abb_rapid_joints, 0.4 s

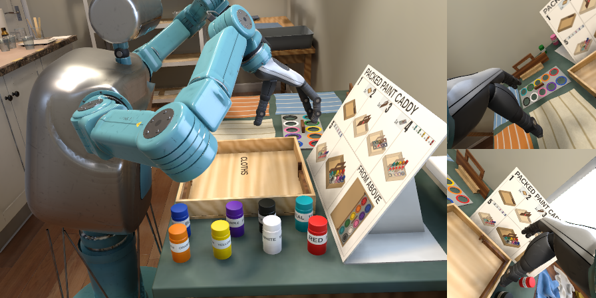R joints 121 58 -68 122 -100 98 -119, 515 -237 212, 0 0 -100, 100 0 0, 96, tips 15 -12 123, 21 106 124, 4 106 125. L joints 136 49 -79 122 88 -97 72, 491 184 241, 0 0 -100, -100 0 0, 96, tips 15 12 123, 21 -106 124, 4 -106 125. Torso joints 137. Base. Camera 353 -1015 518, 3 90 -42, 100 -7 -7
T_ROB_R: MoveAbsJ [120.9,57.8,-68.2,121.8,-99.7,97.6,-119.0], vmax, fine, tool0;
T_ROB_R: g_MoveTo 96.0;
T_ROB_R: Set_thumb [15.0,-12.0,123.1];
T_ROB_R: Set_index [21.2,105.6,124.3];
T_ROB_R: Set_middle [4.0,106.3,125.3];
T_ROB_L: MoveAbsJ [136.0,49.5,-78.6,121.7,88.0,-97.1,71.6], vmax, fine, tool0;
T_ROB_L: g_MoveTo 96.0;
T_ROB_L: Set_thumb [15.2,12.0,123.1];
T_ROB_L: Set_index [21.2,-105.7,124.2];
T_ROB_L: Set_middle [4.1,-106.2,125.3];
Set_torso [136.8];
Set_base [0.0,0.0,0.0];

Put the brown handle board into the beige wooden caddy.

T_ROB_R: MoveAbsJ [120.8,58.0,-68.1,121.8,-99.6,97.5,-119.2], vmax, fine, tool0;
T_ROB_L: MoveAbsJ [136.1,49.3,-78.6,121.8,88.0,-97.2,71.8], vmax, fine, tool0;
Set_base [31.1,75.2,-5.1];
